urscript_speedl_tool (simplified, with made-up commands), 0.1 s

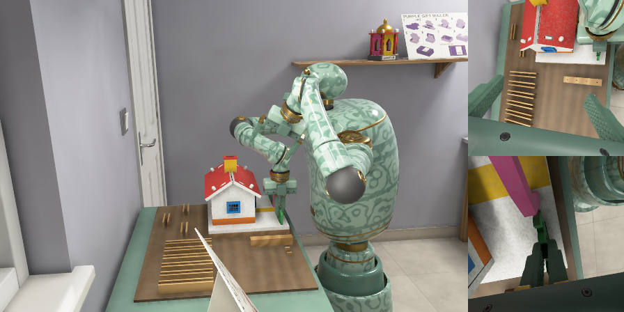R 143 608 1390, -1 100 -1, 100 1 7, 7. L 100 328 1233, -43 82 37, 88 48 -4, 110. Base. Camera 1479, -1 28 96, 100 3 0

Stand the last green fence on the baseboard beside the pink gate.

right: speedl(in_tool([0.000, 0.000, 0.000, 0.00, 0.00, 0.00]), a=5)
right: rq_move(212)
left: speedl(in_tool([0.000, 0.000, 0.000, 0.00, 0.00, 0.00]), a=5)
left: rq_move(0)
set_base([0.000, 0.000, 0.00])
